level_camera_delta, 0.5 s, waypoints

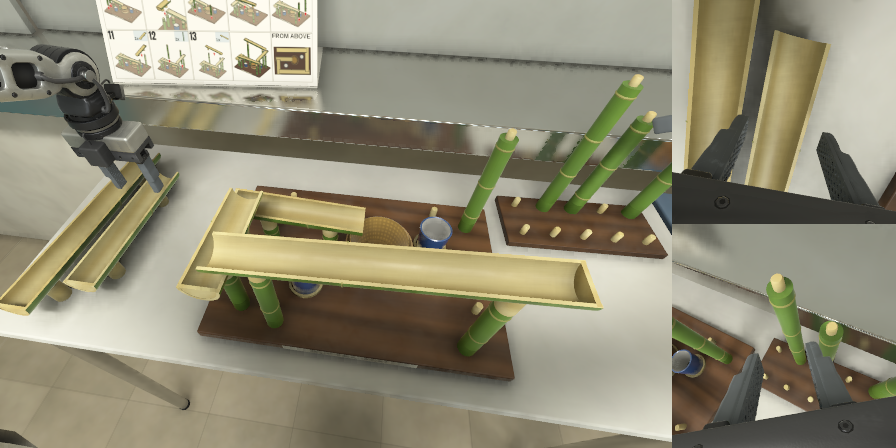R 444 249 374, -36 70 62, 87 0 49, 40. L -367 429 438, 0 100 0, 99 0 -14, 64. Base. Head 8 52. Camera 513, 0 78 62, 100 0 0

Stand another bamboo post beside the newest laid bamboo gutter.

R549522526501492500500 E500500
